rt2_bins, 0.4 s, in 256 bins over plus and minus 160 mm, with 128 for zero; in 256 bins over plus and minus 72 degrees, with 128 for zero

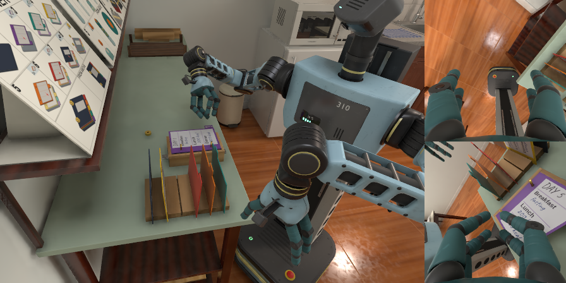R 291 -339 959, 31 71 -64, 35 -71 -61, 14, tips 19 -15 131, 19 15 131, -19 15 131, -19 -15 131. L 500 114 982, 0 0 -100, 0 -100 0, 112, tips 19 66 131, 19 -66 131, -19 -66 131, -19 66 131. Base. Camera 816 231 1449, -55 -56 -62, -74 67 6

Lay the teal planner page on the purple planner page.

0 159 176 144 90 129 162 224 128 128 128 128 128 128 128 128 128 128 128 128 128 128 128 128 128 128 0 128 128 128 128 128 128 128 128 128 128 128 128 128 128 128
